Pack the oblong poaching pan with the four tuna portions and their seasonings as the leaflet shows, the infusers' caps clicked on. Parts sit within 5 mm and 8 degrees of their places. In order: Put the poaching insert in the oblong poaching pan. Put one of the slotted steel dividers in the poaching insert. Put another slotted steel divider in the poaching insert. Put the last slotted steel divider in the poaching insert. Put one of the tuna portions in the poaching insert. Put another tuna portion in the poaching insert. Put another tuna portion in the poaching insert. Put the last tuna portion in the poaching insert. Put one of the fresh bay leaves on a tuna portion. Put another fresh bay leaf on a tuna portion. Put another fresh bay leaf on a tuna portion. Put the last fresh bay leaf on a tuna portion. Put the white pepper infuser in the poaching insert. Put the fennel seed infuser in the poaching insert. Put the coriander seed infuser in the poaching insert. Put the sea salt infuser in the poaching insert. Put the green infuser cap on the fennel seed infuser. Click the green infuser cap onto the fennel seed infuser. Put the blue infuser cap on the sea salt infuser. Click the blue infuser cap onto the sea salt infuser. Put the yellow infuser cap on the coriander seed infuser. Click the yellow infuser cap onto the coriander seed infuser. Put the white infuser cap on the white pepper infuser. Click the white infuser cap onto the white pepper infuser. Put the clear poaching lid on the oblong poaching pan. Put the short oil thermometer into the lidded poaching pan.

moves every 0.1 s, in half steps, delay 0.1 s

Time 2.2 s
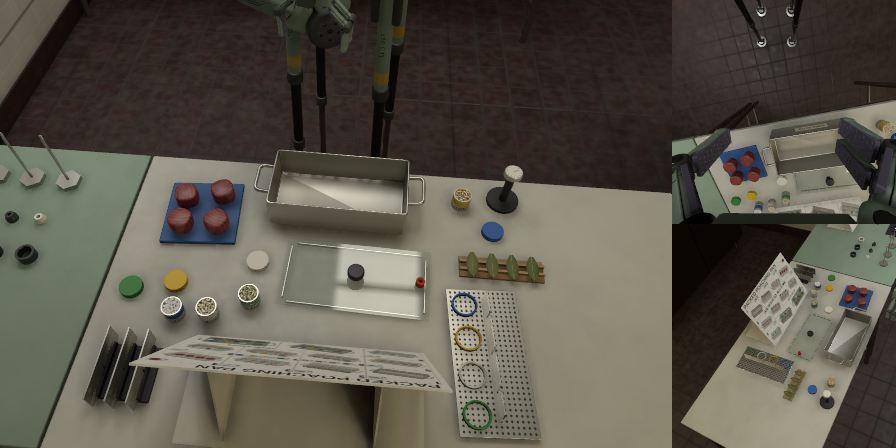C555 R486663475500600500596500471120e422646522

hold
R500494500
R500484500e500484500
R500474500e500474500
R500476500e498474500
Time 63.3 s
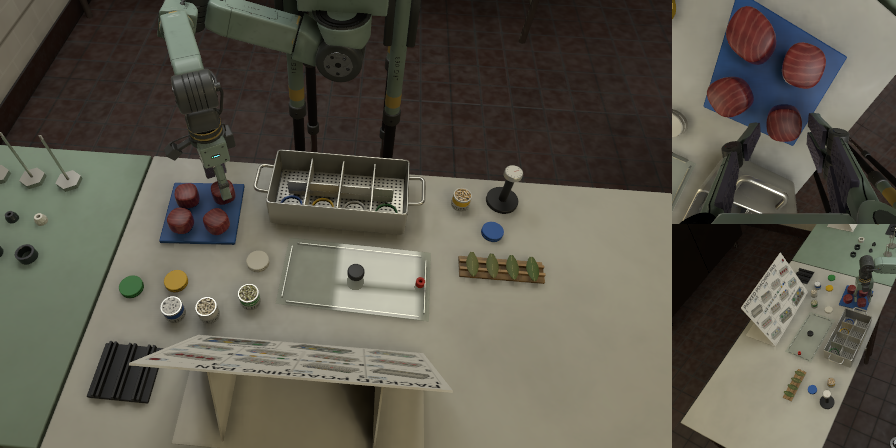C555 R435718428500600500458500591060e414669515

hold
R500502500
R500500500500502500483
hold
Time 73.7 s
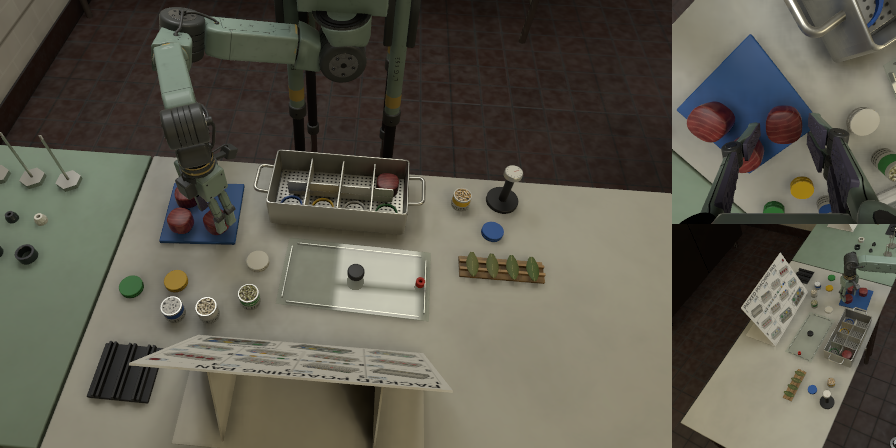C555 R434718408500600500575500434060e414674494

hold
R500500500500500500483
hold
hold
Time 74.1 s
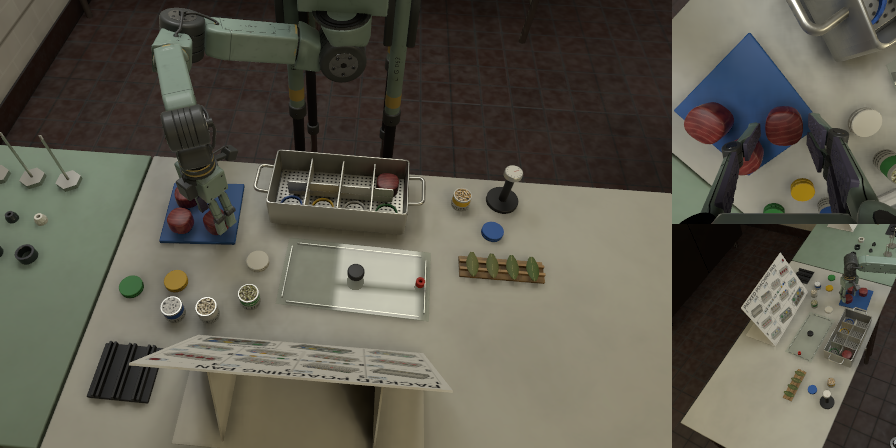C555 R434719408500600500575500434054e414674494

hold
hold
hold
hold
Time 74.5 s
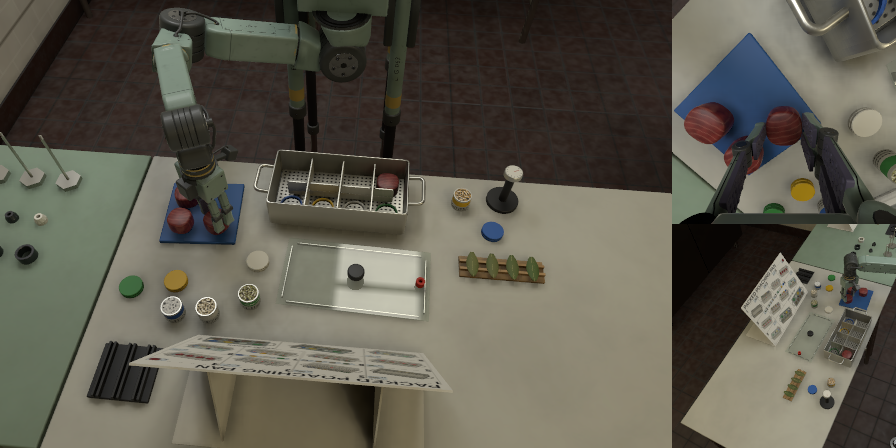C555 R434719408500600500575500434044e414674494

hold
R500482500
R502464500
R512454503500506502500
R523452507500514500500
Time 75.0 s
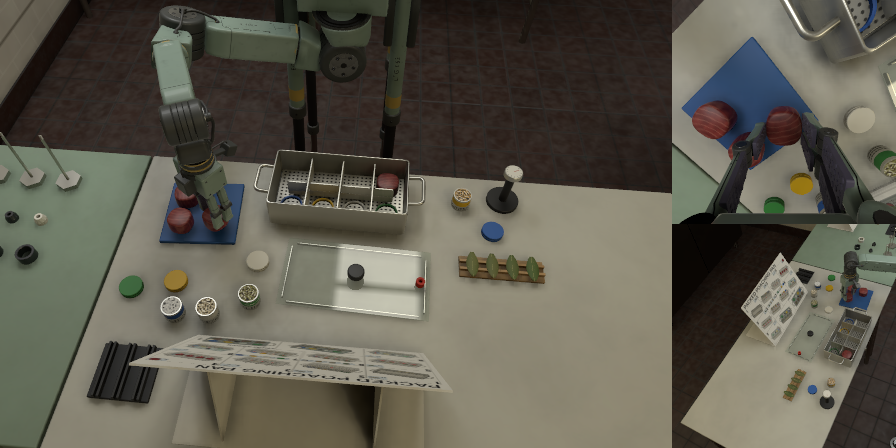C555 R435713408500600500574500433044e415671494

R544444514500522500500
R562438523500528500500
R578438528500532500500
R587442531500534500500
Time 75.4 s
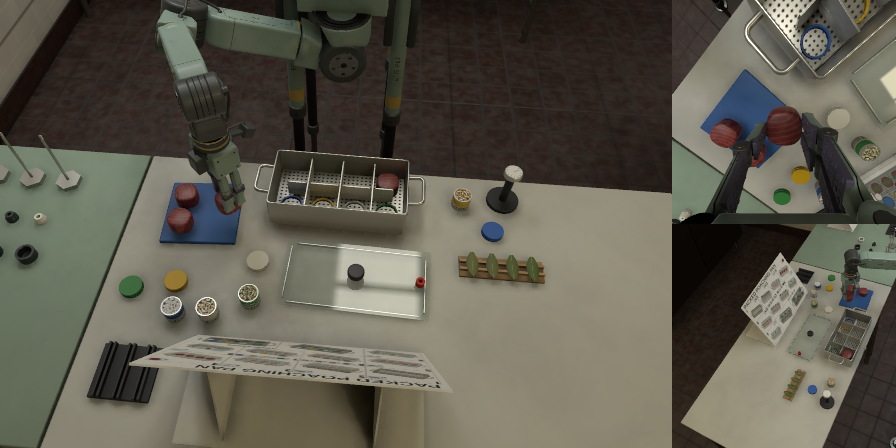C555 R446701412500600500561500421044e417663495

R595448532500534500500
R599458535500534498500e518464494
R599470535500534498500e514478485
R602478536500534498500e515480481
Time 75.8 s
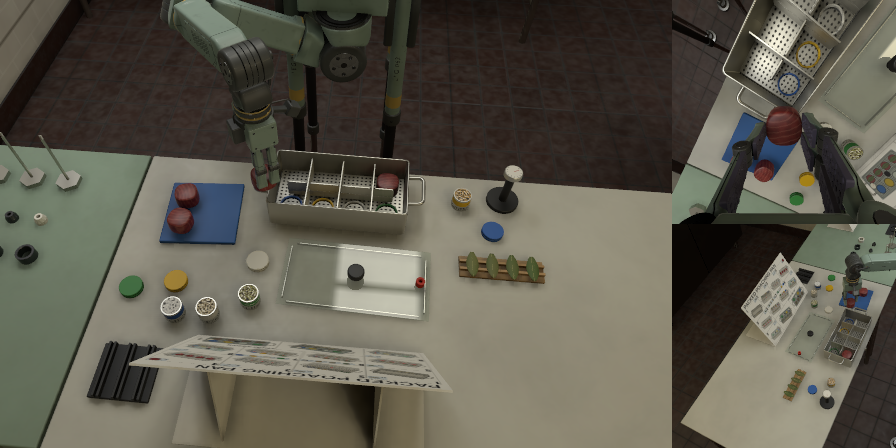C555 R466692419499600500540500408044e421655494

R607488535500534498500e514488468
R604498537500534498500e516490465
R604512537500534498500e515498454
R601524536500534498500e514506448
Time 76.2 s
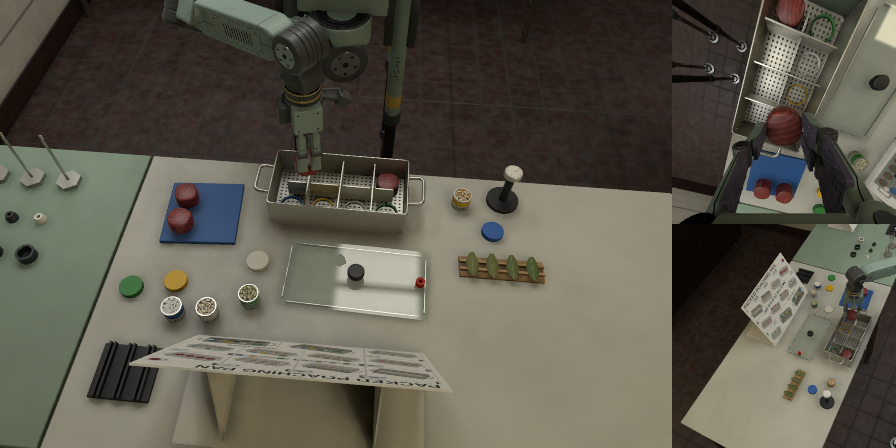C555 R487692427499600500517500401044e424652487

R591532532500532498500e515510444
R578536526500528498500e515514446
R563536521500524498500e512518449
R548532515500518498500e511512463
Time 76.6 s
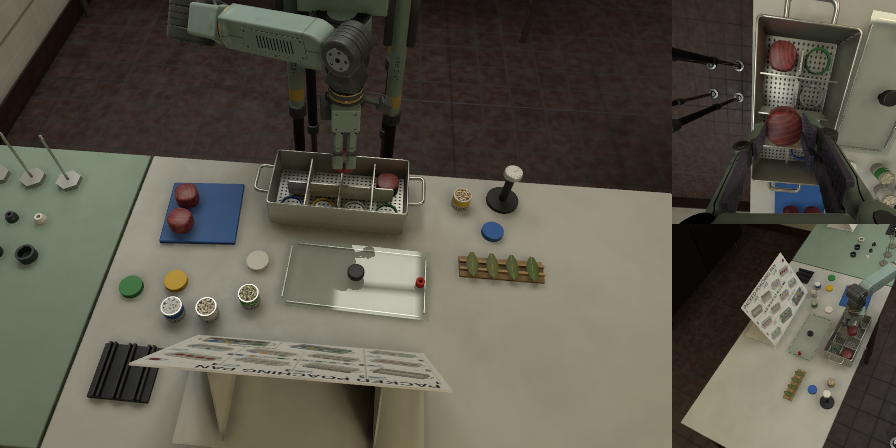C555 R504698432499600500497500400044e427654476

R531526509500514498500e508510475
R515518506500508498500e502514484
R504508501500504498500e498514491
hold
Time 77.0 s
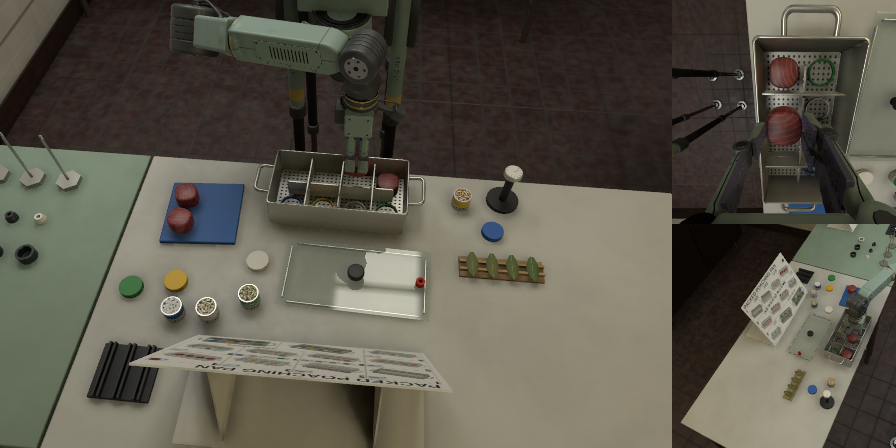C555 R508702434500600500489500401044e428656472

R500500500
hold
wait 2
R502514500
R502530500
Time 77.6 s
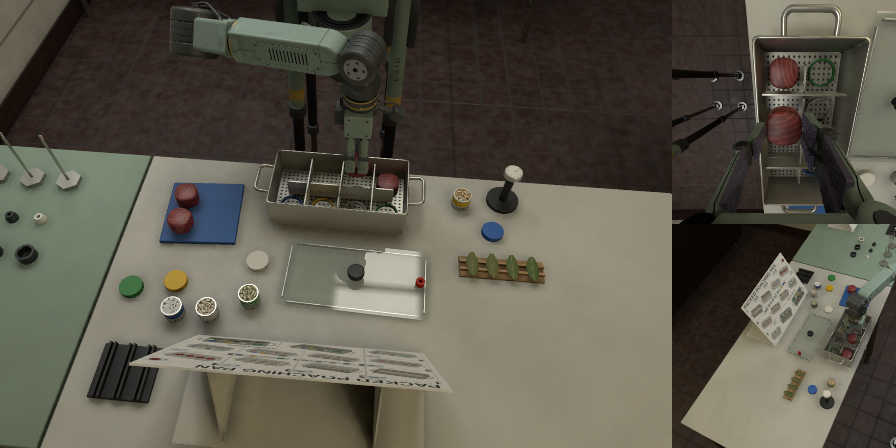C555 R508703434500600500489500401044e428657472

R502544500
R500546500
R500536502
R500522500
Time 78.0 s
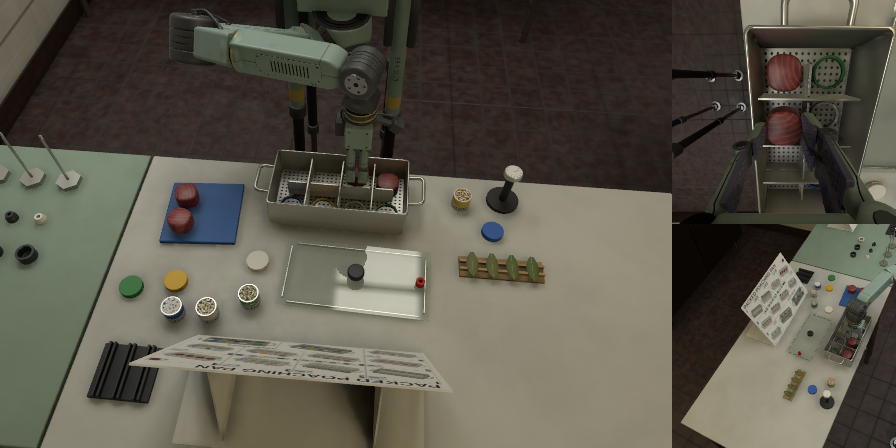C555 R508712434500600500489500401044e427660471

R500510500
hold
hold
hold
R500498500500500500504
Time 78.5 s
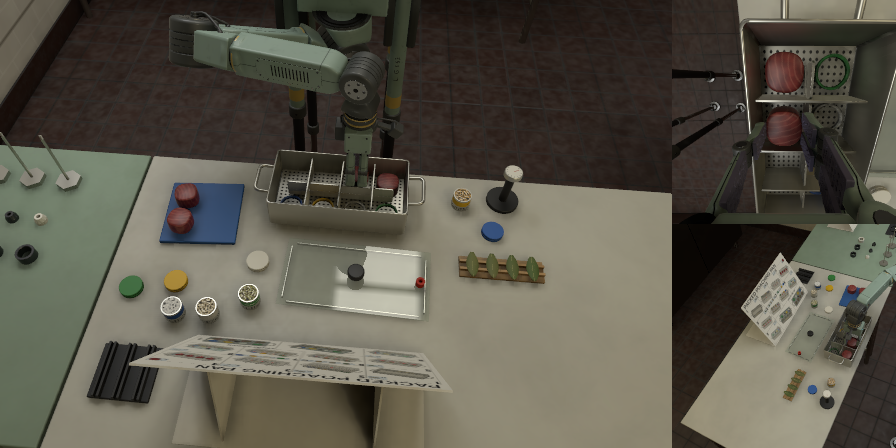C555 R508713434500600500489500401044e426661471

hold
R500490500
R500474500
R496460501500502500500
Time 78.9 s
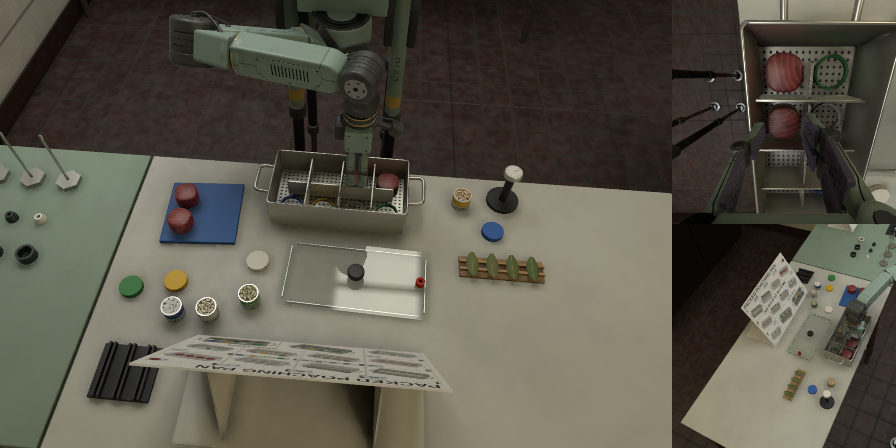C555 R508711434500600500489500401048e427660471

R492458500500506502500
R476460498500516500500
R452458495500524500500
R428458493500532500512
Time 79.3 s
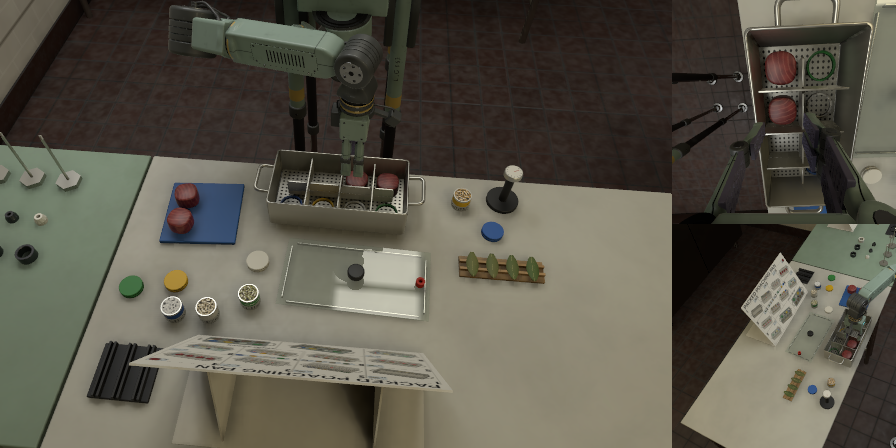C555 R503702433500600500480500402048e425657477

R414458492502536500500
R408464491502536500500
R402468489500538500500
R399476491500538502500
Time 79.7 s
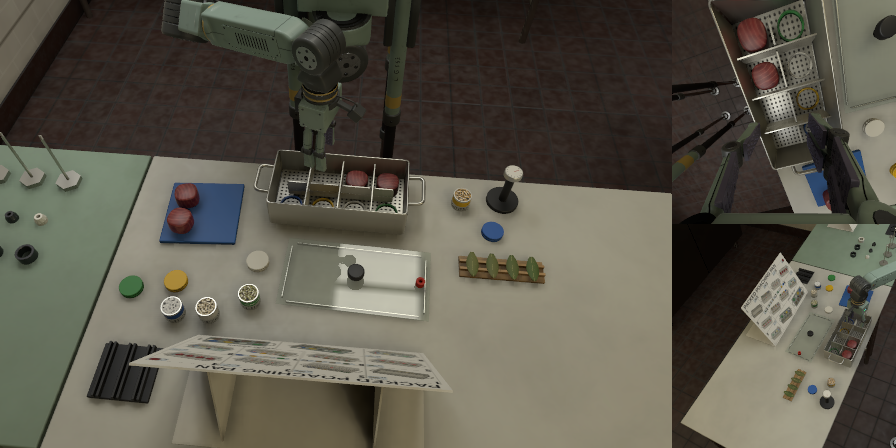C555 R485695431501600500455500410060e420658490

R397484490500538502500
R399494491500536502500
R396500490500536502500
R397506490502536500500
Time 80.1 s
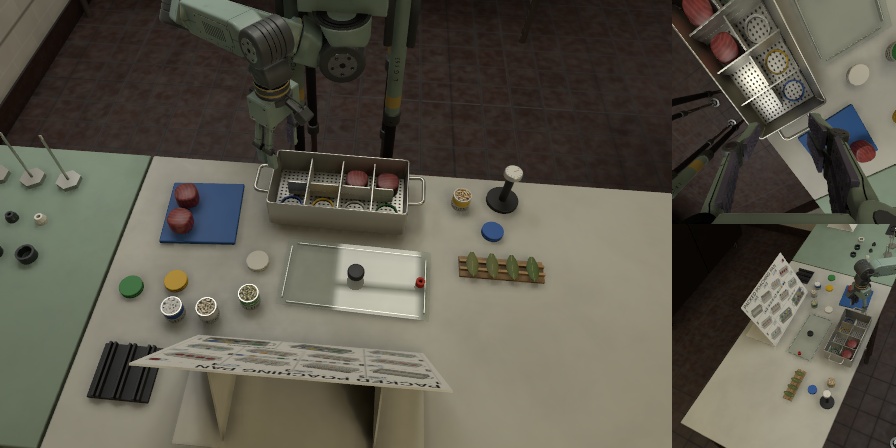C555 R463693430500600500433500426060e417660502

R399512491502536500500
R399518491500538502500e495506538
R399524491500538502500
R404532490500536502500
